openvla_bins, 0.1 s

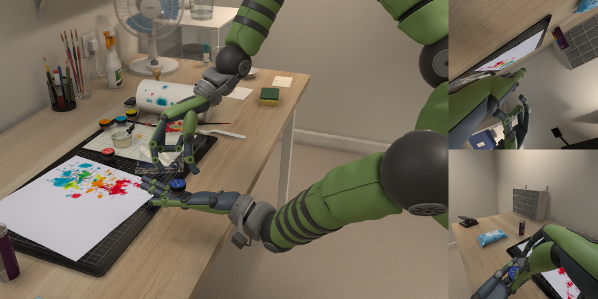R -94 34 917, -6 100 1, -97 -5 -25, 34, tips 16 6 146, 15 76 144, 6 35 79. L -94 17 882, -53 -82 -23, 72 -29 -63, 31, tips 63 -122 85, 27 -162 113, 4 -174 119. Camera 646, 1 -87 -50

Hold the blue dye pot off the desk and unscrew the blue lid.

128 128 127 126 113 126 73 128 128 128 128 128 128 128 128 128 128 128 128 128 128 128 66 128 128 128 128 128 128 128 128 128
